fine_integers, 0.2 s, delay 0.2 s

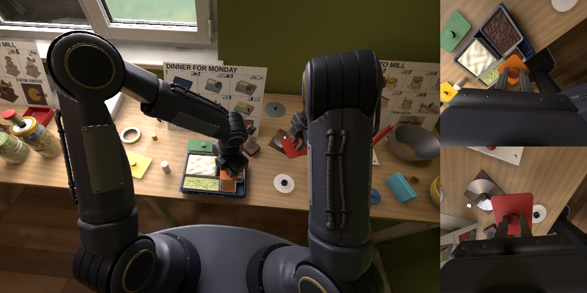R 499 -243 143, 0 1 -100, -93 -36 0, 23. L 359 3 163, 0 0 -100, -70 -71 0, 23. Base. Head 5 57. Camera 43 4 799, 54 5 -84, 9 -100 0
49945,-24326,14251,-25870,17779,115,2284,35943,311,16266,-29049,11908,33,2315,0,0,0,860,9956

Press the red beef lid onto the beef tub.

49939,-24260,14273,-25884,17788,95,0,35938,378,16271,-29048,11907,33,7,-2,-1027,0,888,9947
